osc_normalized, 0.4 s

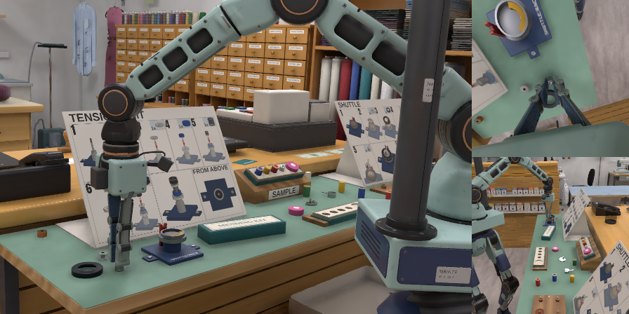R 100 596 34, -1 0 -100, -82 -57 0, 14. Base. Camera -856 411 410, 98 -2 -19, -1 -100 5

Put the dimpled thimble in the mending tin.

[0.049, -0.058, 0.237, 0.000, 0.000, 0.000, 0.90, 0.000, 0.000, 0.000]
